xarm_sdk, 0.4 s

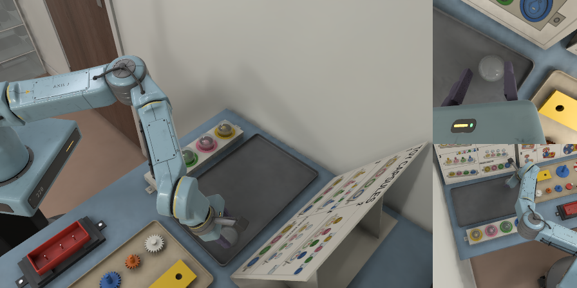R 716 -133 34, 52 1 -86, 1 -100 0, 60. Base. Camera 755 -503 742, -11 69 -71, 99 15 -1
arm.set_servo_cartesian([716.3, -133.2, 33.6, 179.8, -31.1, 0.9])
arm.set_gripper_position(712)
base.move(0.0, 0.0, 0.0)

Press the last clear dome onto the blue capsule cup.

arm.set_servo_cartesian([716.7, -132.2, 20.1, 179.8, -31.2, 0.9])
